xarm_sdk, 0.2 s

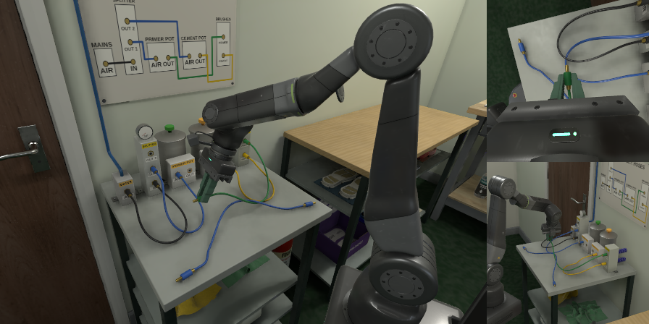R 544 16 950, 22 35 -91, 84 -54 0, 13. Camera 178 518 1398, 39 -78 -48, -88 -46 4
arm.set_servo_cartesian([544.0, 16.3, 950.1, 180.0, -24.6, 57.4])
arm.set_gripper_position(104)

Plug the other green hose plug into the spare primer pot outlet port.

arm.set_servo_cartesian([556.1, 0.3, 964.5, 180.0, -25.0, 47.4])
arm.set_gripper_position(3)
